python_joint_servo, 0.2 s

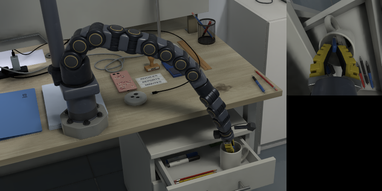R joints 20 35 1 11 50 8 143, 508 -123 98, 33 19 -93, -44 -84 -33, 7. Camera -156 -1345 1170, 23 82 -52, 95 -31 -7
arm.servo_j([0.348, 0.610, 0.013, 0.198, 0.871, 0.134, 2.498])
arm.gripper.move(0.007)

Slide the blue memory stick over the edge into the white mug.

arm.servo_j([0.354, 0.609, 0.009, 0.200, 0.877, 0.132, 2.492])
arm.gripper.move(0.013)
